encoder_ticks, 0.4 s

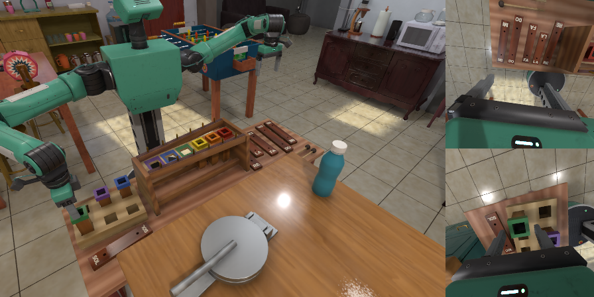R joints 84 67 -82 96 -92 93 -61, 580 -451 166, 0 1 -100, -100 1 0, 63. L joints 6 108 16 112 115 -103 26, 410 489 380, 0 0 -100, 0 -100 0, 110. Torso joints 552. Base. Camera 1243 -332 800, -65 44 -62, 55 83 2
3006,2812,1116,3138,1006,3104,1355,63,2117,3273,2225,3317,3356,880,2342,110,552,0,0,2048

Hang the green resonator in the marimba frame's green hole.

2983,2812,1110,3144,988,3073,1360,63,2117,3273,2225,3317,3356,880,2342,110,552,0,0,2048
